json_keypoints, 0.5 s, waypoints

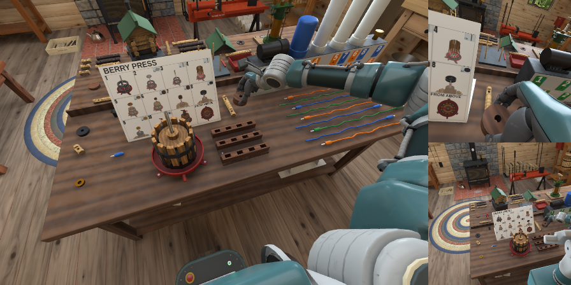R 629 -290 157, 12 33 -94, 94 -33 0, 47, tips 15 10 124, 25 72 126, 6 72 125, -10 42 56, -22 41 51. Base. Camera 123 -27 629, 55 -17 -82, -29 -96 0
{"arm": {"points": [614.3, -329.3, 269.2, 597.2, -278.4, 156.7, 660.7, -300.8, 157.1], "thumb": [15.3, 9.7, 124.4], "index": [24.6, 71.8, 125.6], "middle": [5.9, 72.3, 125.4], "ring": [-10.4, 42.3, 56.2], "little": [-21.8, 41.5, 50.8]}, "base": [0.0, 0.0, 0.000]}

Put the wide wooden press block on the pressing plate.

{"arm": {"points": [565.9, -166.9, 361.9, 542.3, -122.1, 250.0, 594.7, -126.1, 249.7], "thumb": [16.3, 34.6, 121.3], "index": [22.5, 60.7, 123.1], "middle": [6.2, 58.4, 120.9], "ring": [-10.6, 42.5, 55.9], "little": [-21.4, 41.5, 50.7]}, "base": [0.0, 0.1, 0.000]}
